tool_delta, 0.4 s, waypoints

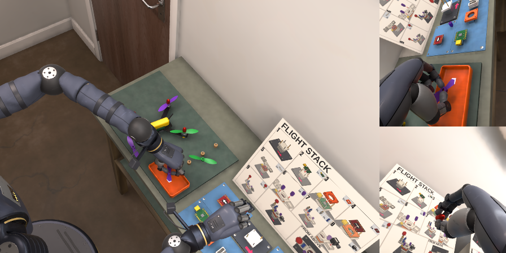R 217 1038 397, 74 55 37, 49 -83 25, 5, tips 14 36 124, 23 56 125, 6 56 125, -10 43 56, -22 42 51. L 8 1199 582, 0 100 -1, -96 0 28, 2, tips 18 -34 106, 19 -57 108, 7 -45 63, -10 -43 56, -22 -42 50. Camera 1246, 5 84 54, 100 -6 0

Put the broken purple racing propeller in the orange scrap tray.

R500500500500500500495t501507498i499496499m501497498r500500500l501499501 L500499531500500500498t501491496i502509495m500500501r500501500l501500501
